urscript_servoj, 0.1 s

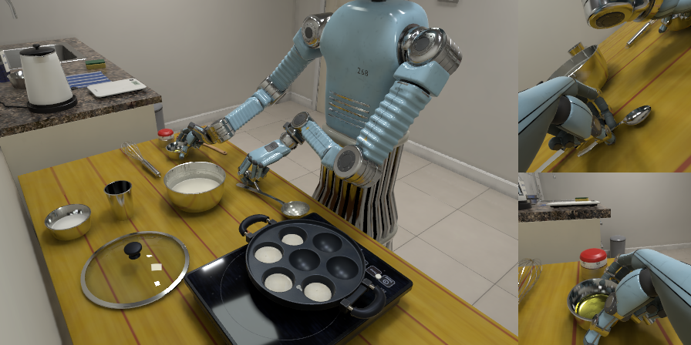R joints 2 42 -19 97 -19 -94 150, 404 -510 809, 61 -21 -77, -34 -94 0, 82, tips 16 36 128, 26 137 127, 7 132 127, -10 65 58, -22 62 51. L joints 38 2 -93 101 -17 -93 95, 293 -195 797, 0 -9 -100, -97 22 -2, 5, tips 16 -78 127, 26 -98 127, 7 -99 127, -9 -63 72, -21 -61 63. Torso joints 441. Camera 902 665 1458, -51 -69 -52, -81 59 0
servoj([0.0411, 0.7342, -0.3345, 1.6961, -0.3262, -1.6361, 2.6265]) # right
rq_move(61) # right
set_thumb([0.016, 0.036, 0.128]) # right
set_index([0.026, 0.137, 0.127]) # right
set_middle([0.007, 0.132, 0.127]) # right
set_ring([-0.010, 0.065, 0.058]) # right
set_little([-0.022, 0.062, 0.051]) # right
servoj([0.6665, 0.0313, -1.6203, 1.7641, -0.2944, -1.6176, 1.6517]) # left
rq_move(244) # left
set_thumb([0.016, -0.078, 0.127]) # left
set_index([0.026, -0.098, 0.127]) # left
set_middle([0.007, -0.099, 0.127]) # left
set_ring([-0.009, -0.063, 0.072]) # left
set_little([-0.021, -0.061, 0.063]) # left
set_torso([0.441])

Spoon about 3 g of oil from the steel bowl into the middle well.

servoj([0.0408, 0.7343, -0.3343, 1.6970, -0.3264, -1.6366, 2.6265]) # right
rq_move(96) # right
set_thumb([0.017, 0.045, 0.129]) # right
set_index([0.024, 0.126, 0.127]) # right
set_middle([0.007, 0.124, 0.126]) # right
set_ring([-0.010, 0.065, 0.057]) # right
set_little([-0.021, 0.062, 0.051]) # right
servoj([0.6670, 0.0314, -1.6194, 1.7626, -0.2940, -1.6160, 1.6516]) # left
rq_move(237) # left
set_thumb([0.016, -0.071, 0.127]) # left
set_index([0.026, -0.097, 0.127]) # left
set_middle([0.007, -0.097, 0.127]) # left
set_little([-0.020, -0.061, 0.063]) # left
